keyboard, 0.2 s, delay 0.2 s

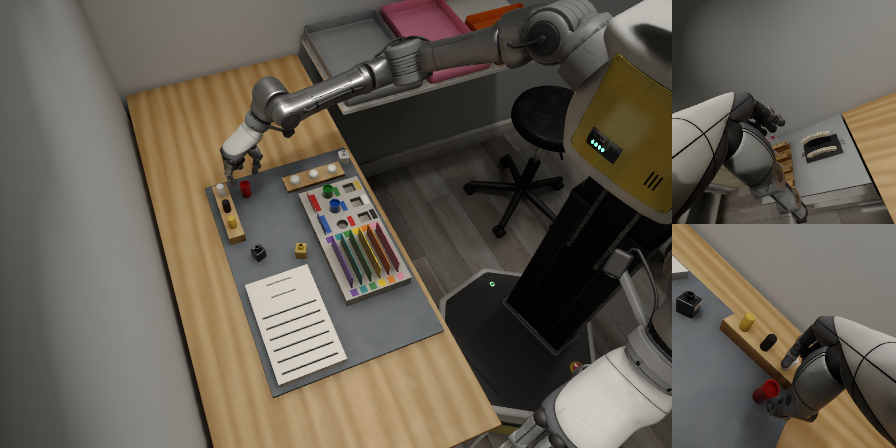R -235 1061 884, -2 100 -2, -83 -3 -56, 29, tips 13 20 134, 16 82 136, 7 47 80, -11 43 71. L 233 600 141, 0 100 0, 81 0 59, 104, tips 9 10 133, 25 -112 135, 7 -113 135, -11 -113 131. Base. Camera 1156, 0 82 57, 100 0 0

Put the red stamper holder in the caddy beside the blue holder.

R> f10 w1
